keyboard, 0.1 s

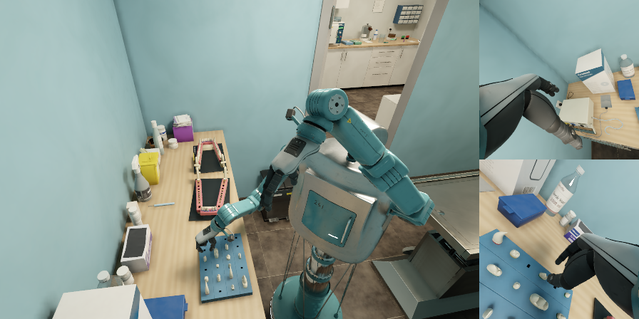R -154 990 689, 0 100 0, -99 0 -16, 14, tips 15 27 124, 15 68 126, 6 44 74. L 94 415 446, -5 100 -5, 68 8 73, 96, tips 15 12 123, 21 -106 124, 4 -106 125. Base. Camera 1108, 0 58 81, 100 1 0

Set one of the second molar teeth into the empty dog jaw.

R> d1 f5 s21
